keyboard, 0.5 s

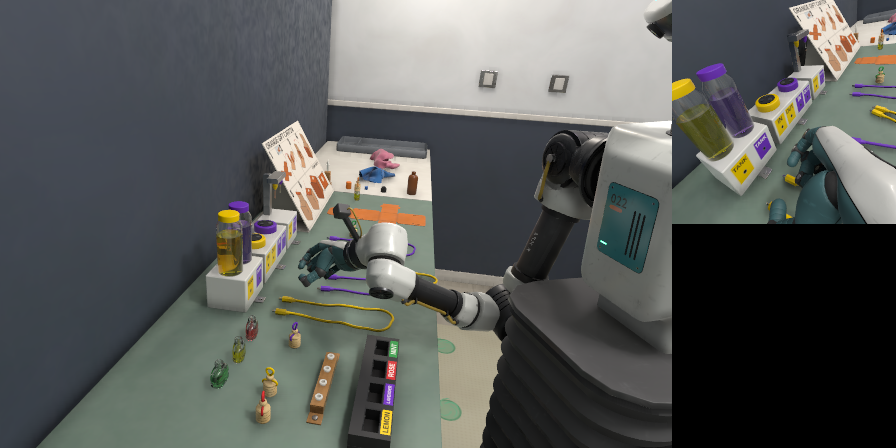R -55 476 896, -76 65 -9, -10 2 99, 24, tips 17 20 107, 16 75 108, 6 44 74, -10 40 66, -22 40 59. Base. Camera 573, 2 37 93, 100 -5 0

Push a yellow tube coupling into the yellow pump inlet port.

> d30 f23 w37 i1 e14 l4 x9 thumb 0 1 0 index 1 -5 0
